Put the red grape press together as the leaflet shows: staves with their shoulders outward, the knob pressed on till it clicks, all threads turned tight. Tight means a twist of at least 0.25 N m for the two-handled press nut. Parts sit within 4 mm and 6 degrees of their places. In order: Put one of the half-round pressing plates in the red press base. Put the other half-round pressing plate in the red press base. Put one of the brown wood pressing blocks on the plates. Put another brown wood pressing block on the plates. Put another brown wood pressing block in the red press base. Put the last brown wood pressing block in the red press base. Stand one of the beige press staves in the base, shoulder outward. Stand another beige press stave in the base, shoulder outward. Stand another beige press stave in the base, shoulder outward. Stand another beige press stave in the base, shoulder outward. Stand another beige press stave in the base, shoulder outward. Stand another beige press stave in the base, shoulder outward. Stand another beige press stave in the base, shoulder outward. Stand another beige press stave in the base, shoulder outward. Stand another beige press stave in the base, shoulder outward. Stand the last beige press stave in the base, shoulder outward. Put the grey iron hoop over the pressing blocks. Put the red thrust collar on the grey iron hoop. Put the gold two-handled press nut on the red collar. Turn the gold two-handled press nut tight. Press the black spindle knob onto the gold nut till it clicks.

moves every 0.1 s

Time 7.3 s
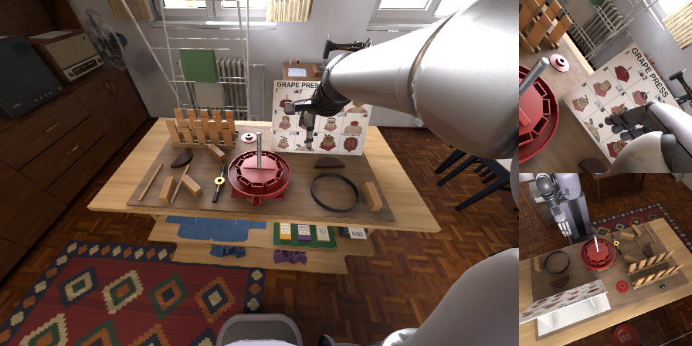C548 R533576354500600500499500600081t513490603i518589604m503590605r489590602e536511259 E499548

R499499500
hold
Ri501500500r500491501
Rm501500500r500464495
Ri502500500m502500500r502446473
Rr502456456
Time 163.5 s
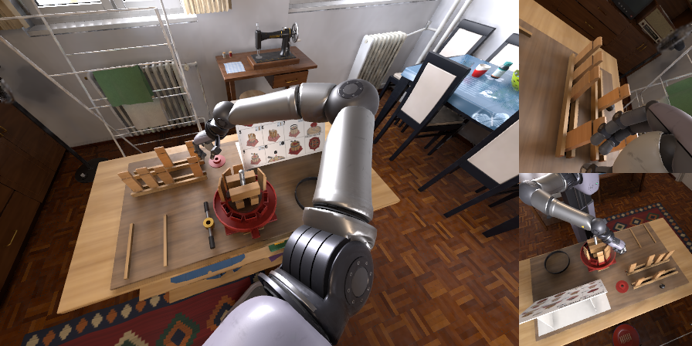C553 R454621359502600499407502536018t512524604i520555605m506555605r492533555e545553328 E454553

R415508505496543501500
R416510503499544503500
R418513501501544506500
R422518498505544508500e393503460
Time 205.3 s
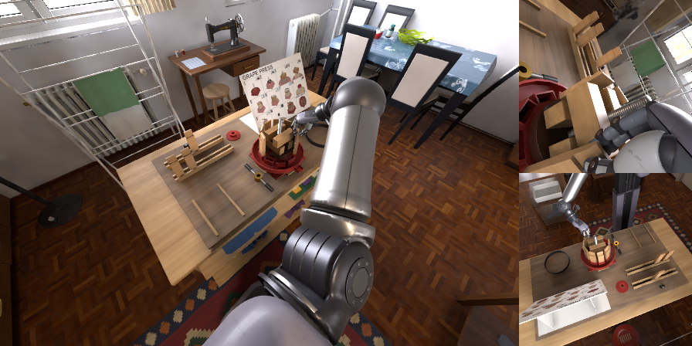C553 R542628397489599512404487524004t512530604i519547606m505547605r492531553e547552328 E454553

hold
R499500499
hold
hold
Rt501510497i499495498m500496498r500499501
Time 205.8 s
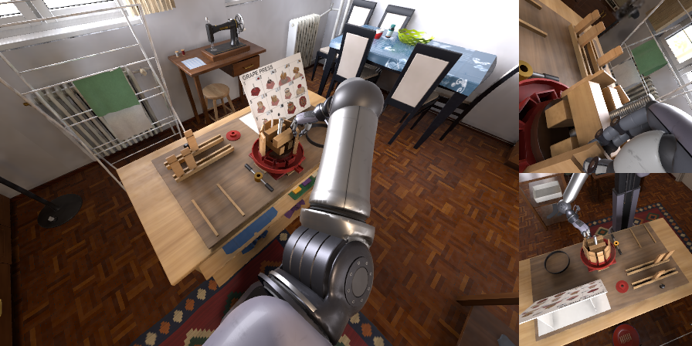C553 R542629397490599512404487524004t512530604i519547606m505547605r492531553e547553328 E454553

R499498499t500503499i500498499m500498499
R500497499t500499500i500501500m500501500r500501500
R500495499t500498500i500502500m500502500r500501499
R500491498t500497500i500504500m500503500
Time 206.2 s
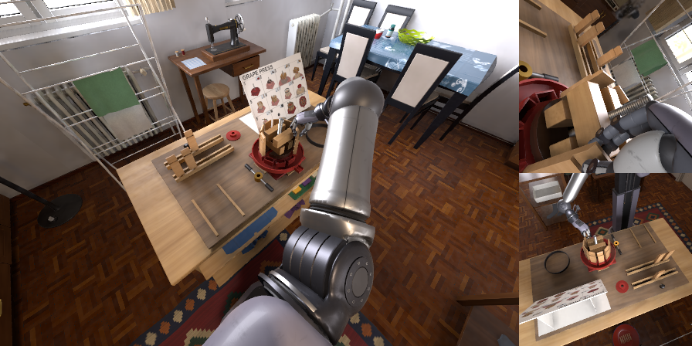C553 R542628397490599512404487524008t512528605i519549606m506549605r492531553e547553328 E454553

R498487497t500496500i500504500m500504500
R491483490500501500500i500506500m500505500r500501501
R481482481500503500500i500504500r500502502e487467489
R463483472499506499500e477455483
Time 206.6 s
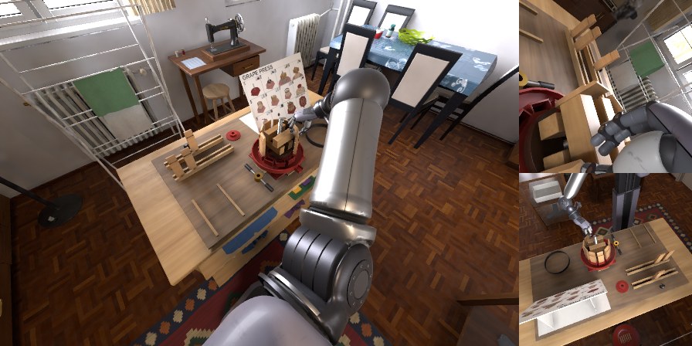C553 R538623394490599512404487525017t512525605i519554605m506554605r492532554e545547326 E454553

R446486467499508499500e469452479
R431491469498510498500r500501501
R423496475497511498500
R418500482496511498500
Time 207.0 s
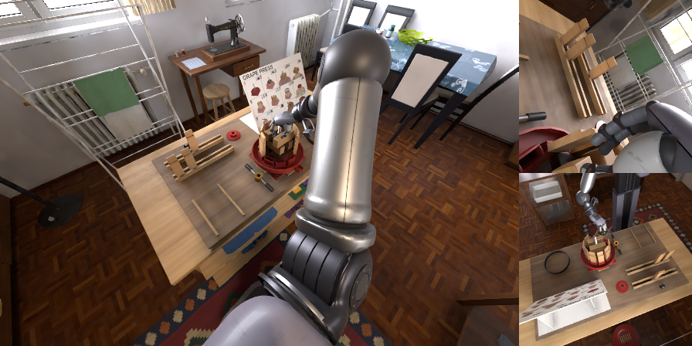C553 R521620386492599512407489535018t512524605i519555605m506555605r492533555e535533320 E454553

R416502486496511498500e456485490
R415504488496510498500e452491492
R415504489496510498500e449496493
R414504490496510499500e448501492
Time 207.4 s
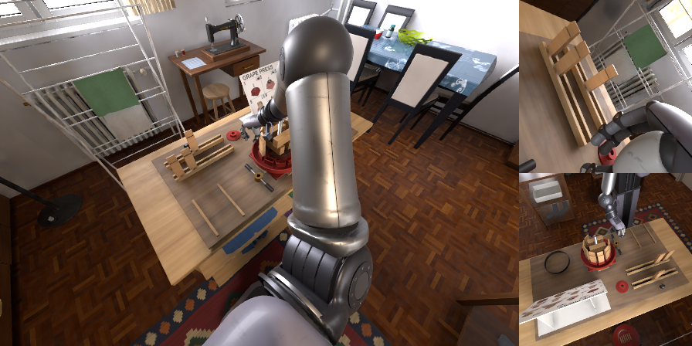C553 R491622382497600507412494547018t512524605i519555605m506555605r492533555e520529317 E454553

R414505491496511499500
R414505491496511499500
R415505492497511499500
R415505491497511499500
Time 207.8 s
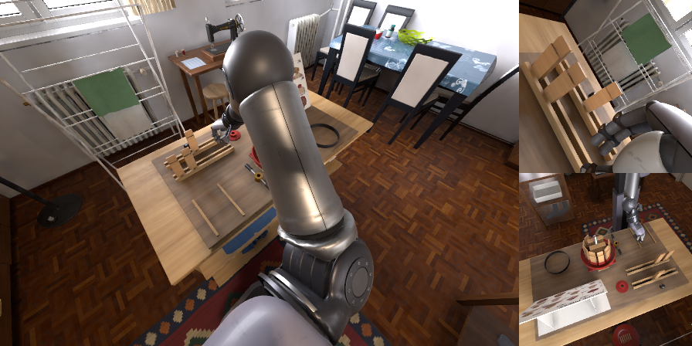C553 R464624379499600503418497558018t512524605i519555605m506555605r492533555e502531313 E454553

R415506491498511500500e435526477
R415507490498511500500
R415509489499512501500
R416512487500512501500
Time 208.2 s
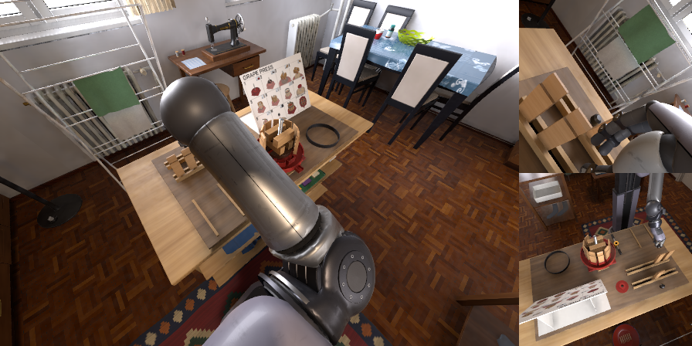C553 R437626377500600501426499568018t512524605i519555605m506555605r492533555e481541305 E454553

R420517486501512502500e455548476
R433524487502510502500e468546485
R449529489502508502500e479542493
R470528493e489532499
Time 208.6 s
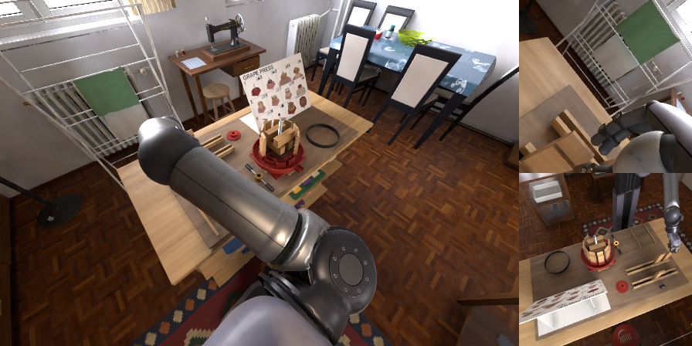C553 R418633374499600502433498574018t512524605i519555605m506555605r492533555e469556300 E454553

R486523496e495521501
R495514498
hold
hold
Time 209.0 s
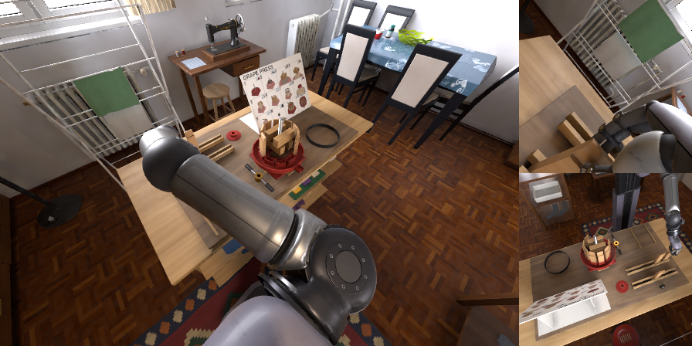C553 R414639373498600503435497576018t512524605i519555605m506555605r492533555e467561300 E454553

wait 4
R501499499
R502499499
hold
hold
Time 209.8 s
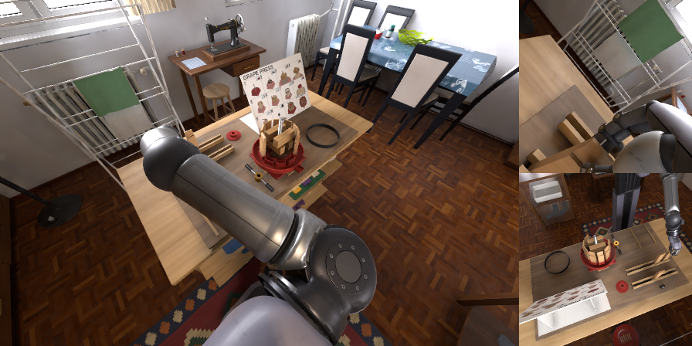C553 R415639373498600503435497576018t512524605i519555605m506555605r492533555e468561300 E454553

hold
hold
R500499499500500501500t500506500i500495500m500495500
R500500500
Rt500506500i500494500m500495500
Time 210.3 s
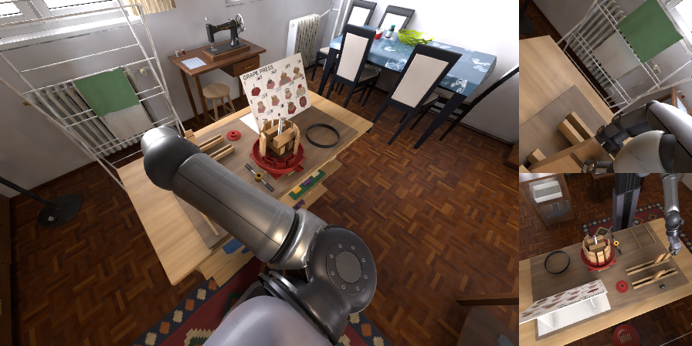C553 R415639373497600503435496576009t512529605i520551606m506551605r492533555e468561301 E454553

R500499499t500506500i500494500m500495500
Rt500504500i500494500m500495500
Rt501502499i500498499m500499499
Rt501508497i499497498m499498498r499500499
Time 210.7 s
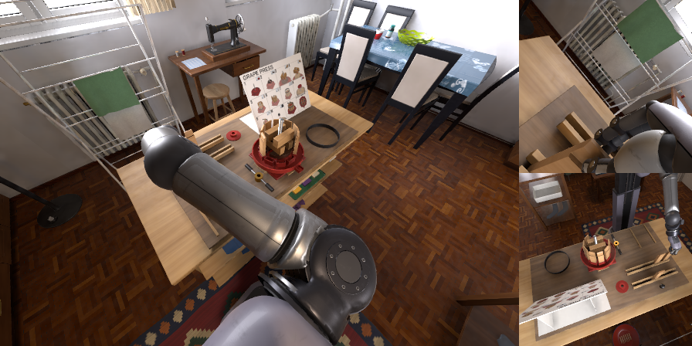C553 R415639373497600503435496576006t512529605i520548606m506548606r492533555e468561301 E454553

Rt502514495i499496497m499496497r500500498
Rt502515494i499494497m499494497r500500497
Rt502514495
Ri499493498r500498499
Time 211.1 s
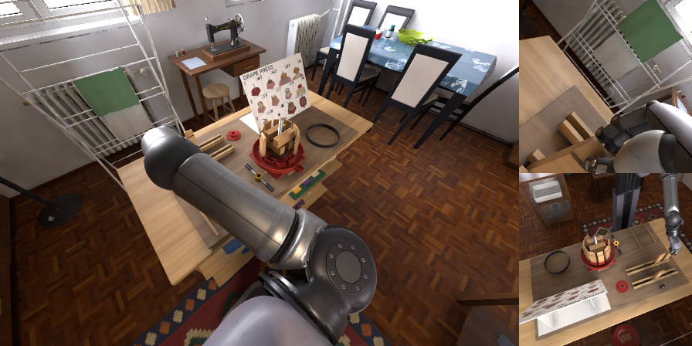C553 R415639373497600502435496576004t513532604i520548605m505549605r492533552e468561301 E454553

Rt501512496r500498499
hold
Rr500498500
hold
Rr500499501
hold
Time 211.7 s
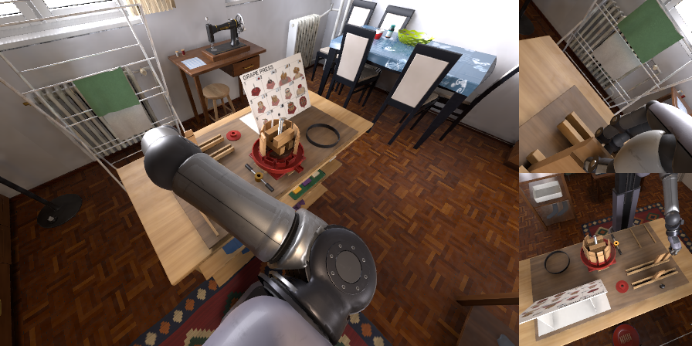C553 R415639373497600503435496576004t512531604i520548605m505548605r492530553e468561301 E454553

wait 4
Re497503496
hold
R501495498e495502492
R500487498e496497492
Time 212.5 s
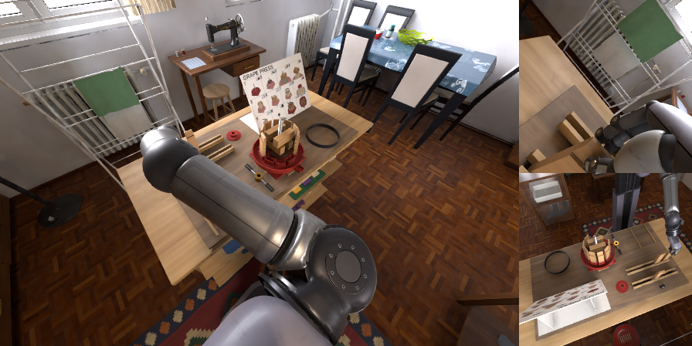C553 R415639373497600502435496576004t512531604i520548605m505548605r492530553e467562299 E454553

R500477499
R500468499
R508463496499499502500
R523462490498497506500
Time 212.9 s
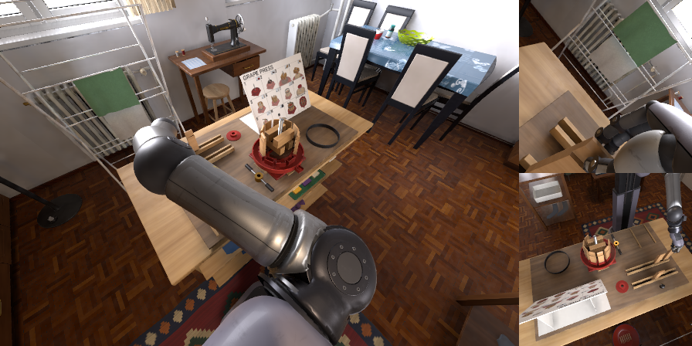C553 R415631373497600502435496576004t512531604i520548605m505548605r492530553e467557297 E454553

R540465487498495510500e538435510
R553472487499493513500e556432522
R562479488500492514500e561443524
R569485491502493514500e555456518
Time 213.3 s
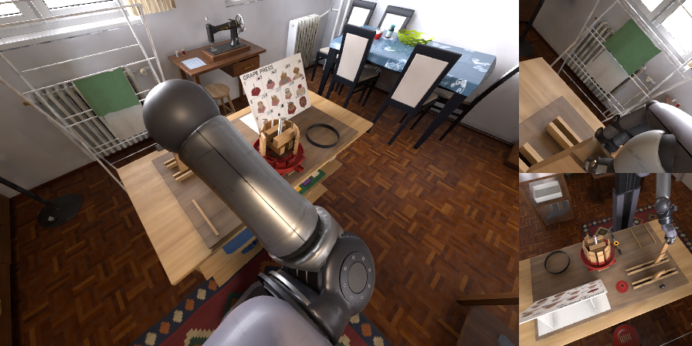C553 R427622371486599501432490573004t512531604i520548605m505548605r492530553e481537302 E454553

R575489495505495514500
R579492498508497513500
R581493500509499512500
R582495501509501509500
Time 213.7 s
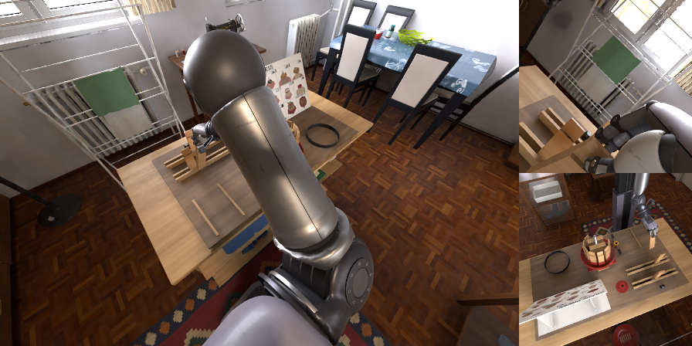C553 R453619369470595506431474567004t512531604i520548605m505548605r492530553e494528305 E454553

R582495501507502507500
R582496501506502505500
R581496500504502504500
R581496500503502502500
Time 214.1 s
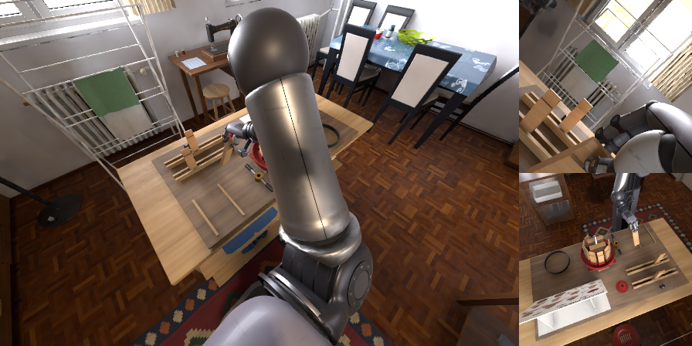C553 R479617370463592513434464566004t512531604i520548605m505548605r492530553e506525309 E454553

R580497501501502500500
R580497501499502498500
R579497502497502496500
R579498504496503494500e525506510
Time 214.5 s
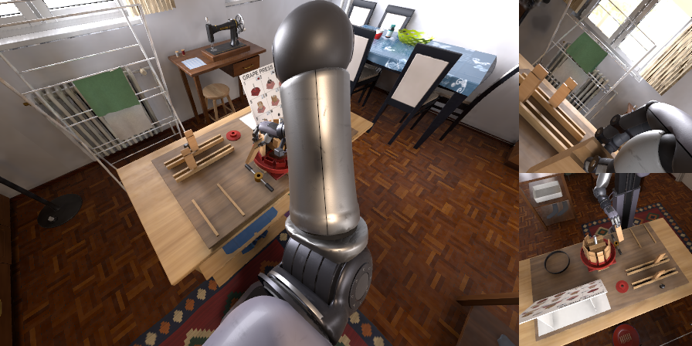C553 R504616371464592514436464568004t512531604i520548605m505548605r492530553e518525312 E454553

R579499507495503493500e522509512
R576501513495504492500e521514515
R571503518496504492500e522518518
R559507523497504492500
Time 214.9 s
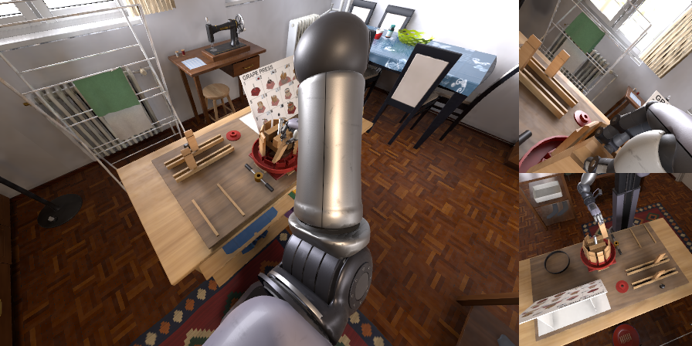C553 R529616375472595511436473572004t512531604i520548605m505548605r492530553e526528317 E454553

R545510525499503493500
R529510523500503495500
R517508517
R508505510
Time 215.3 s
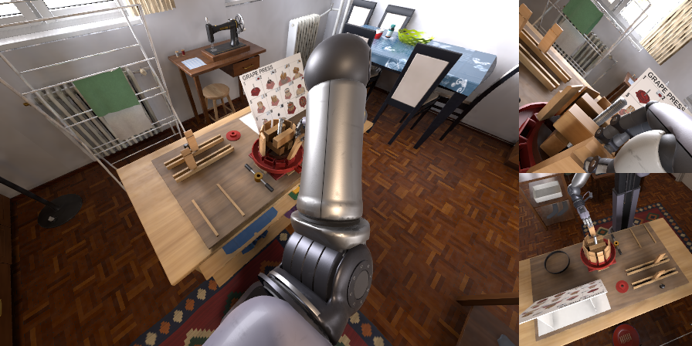C553 R541620382477597510437477574004t512531604i520548605m505548605r492530553e530535321 E454553

hold
hold
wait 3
R499499499
R498499499
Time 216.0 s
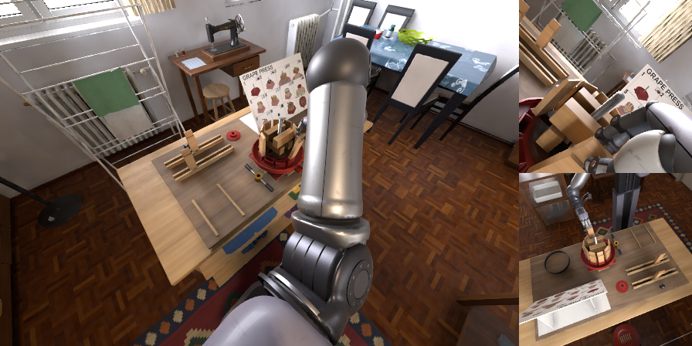C553 R542621384478597511437478574004t512531604i520548605m505548605r492530553e531536322 E454553

hold
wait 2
R499500500
R498501501500501500500
R497503502500502501500
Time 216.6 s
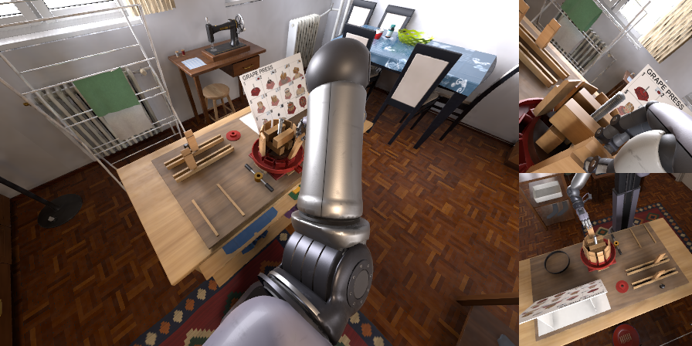C553 R542621384478597511437478574004t512531604i520548605m505549605r492530553e531536322 E454553

R496504502500503501500
R496505502500503501500
R497505501
R498504501
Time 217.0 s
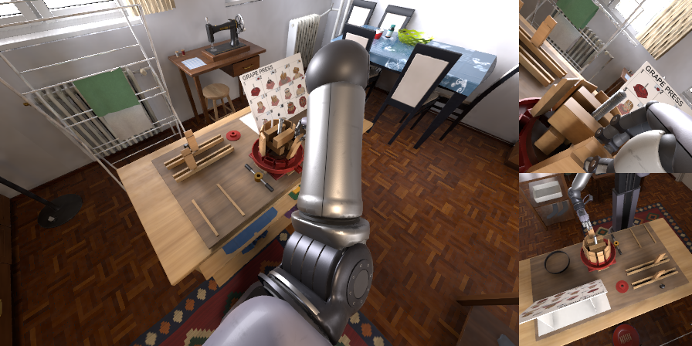C553 R541623385478597511440477576004t512531604i520548605m505549605r492530553e531536323 E454553

R500503500
R502502499
R504501499
R505500498
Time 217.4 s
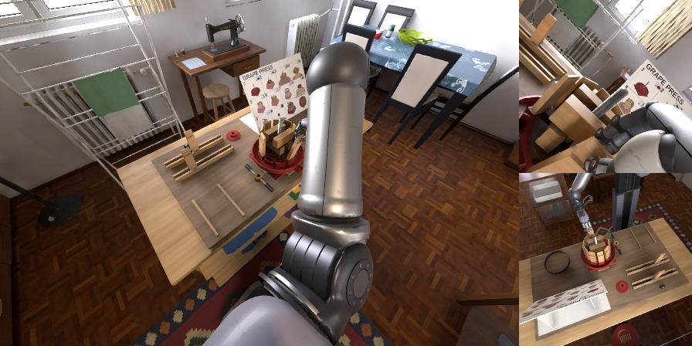C553 R542624385478597511440477577004t512531604i520548605m505549605r492530553e532537323 E454553

R502500499500500499500
R498500501499501497500
R494500502498501495500
R492500502497501494500
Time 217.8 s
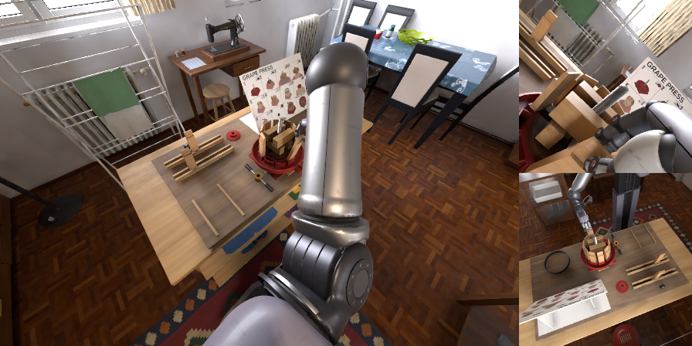C553 R542624385480597511440479577004t512531604i520548605m505549605r492530553e531537323 E454553

R491500502497500494500
R491501503497500494500
R492502503498500494500
R493502503498500494500e485503502
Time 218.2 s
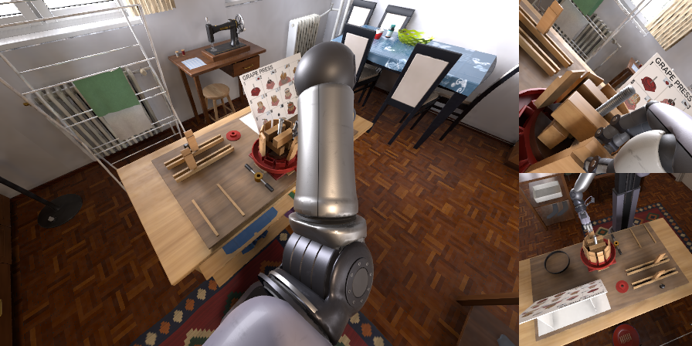C553 R539625386486599507439486578004t512531604i520548605m505549605r492530553e527537323 E454553

R493502502498500495500e485504502
R493503502498500495500
R493503501498500496500
R494504501498500496500
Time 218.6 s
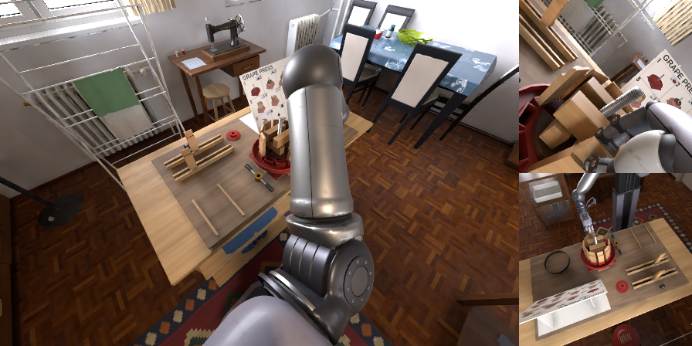C553 R538626387492600505438491578004t512531604i520548605m505549605r492530553e522538324 E454553

R496505500
R497506500
R497506500500500498500
R497506500
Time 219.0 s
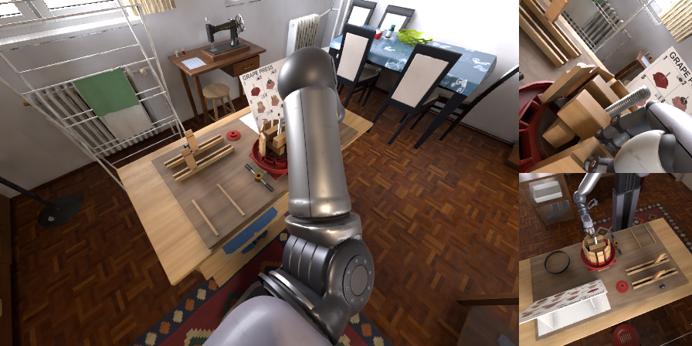C553 R537628388494600504438494578004t512531604i520548605m505549605r492530553e521539324 E454553

R497506500499500498500
R497505499
R498503499
R499501499
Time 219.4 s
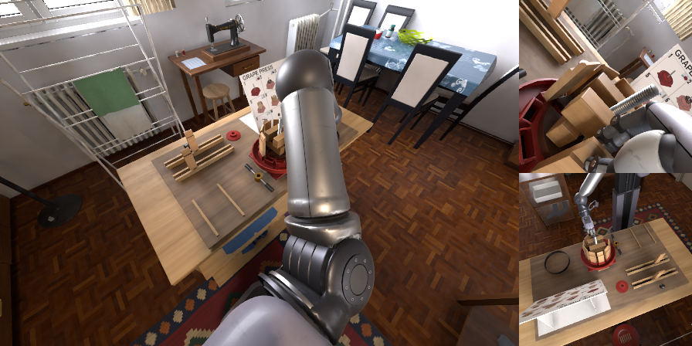C553 R536630388496600503438495578004t512531604i520548605m505549605r492530553e520540325 E454553

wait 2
Rt501507498i499496499m500497499r500499501
R499498499t500501500i500499500m500499500r500499500
R499497499t500499500i500501500m500501500r500501500
R499495499t500498500i500503500m500503500r500501499
R500491499t500497500i500504500m500504500
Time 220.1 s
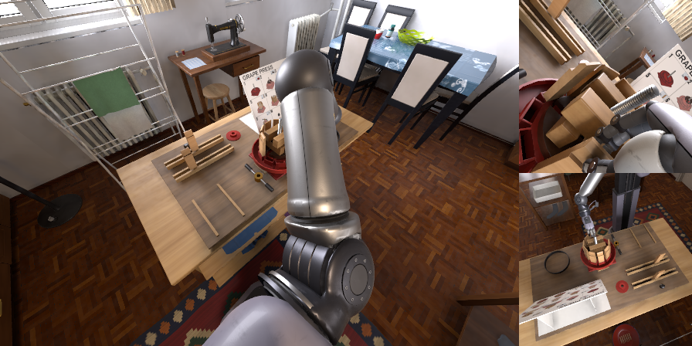C553 R536630388496600503438495578008t512529605i520549606m505550605r492530553e520540325 E454553

R498487498t500494500i500505500m500505500r500501501
R491484494t501495500m500503500r500502502
R479482489
R460482486500499501500r500502502
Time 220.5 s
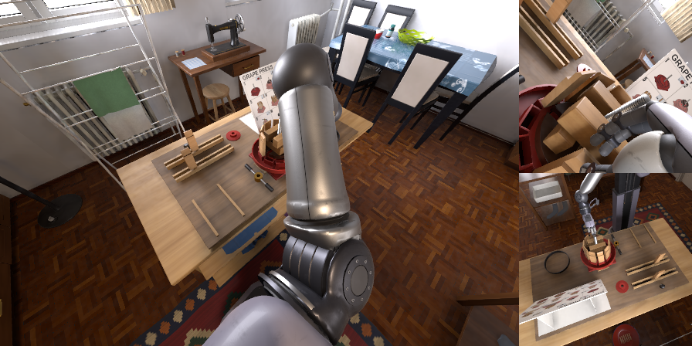C553 R534626387496600503438495578018t512524605i520554606m505554605r492532554e518537322 E454553

R443484485499499501500e466484479
R430488488498499501500e459488479
R424493491498499501500e457494479
R421497495498499501500e459499482
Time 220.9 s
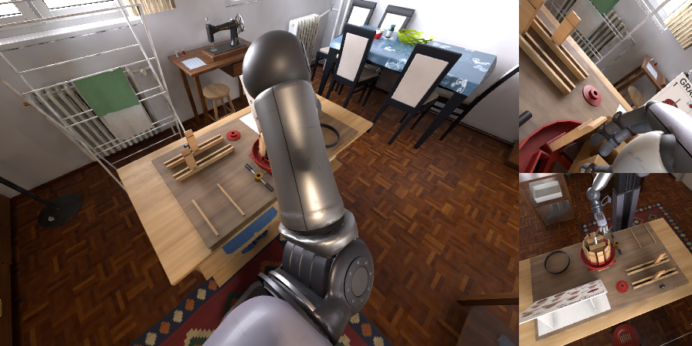C553 R514621383495600502437496578018t513524605i520554606m505554605r492533556e506532316 E454553

R420501497498498501500e461504484
R420503499497498501500e463509486
R420505500e465513488
R420506501498499501500e466516489
